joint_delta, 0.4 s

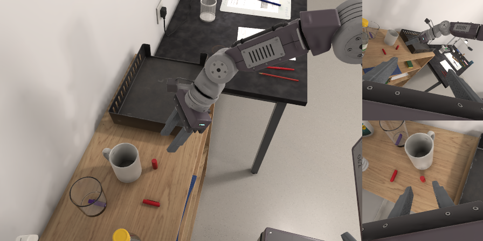R joints -5 47 77 28 31 130, 629 -78 122, 42 28 -86, 55 -83 1, 45. L joints 60 4 129 57 92 65, 328 210 331, 52 -77 -37, -67 -64 38, 110. Torso joints 726. Camera 486 336 790, 15 -58 -80, -97 -24 -1

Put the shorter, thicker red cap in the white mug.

R482589378427549584500 L501500500499501499500
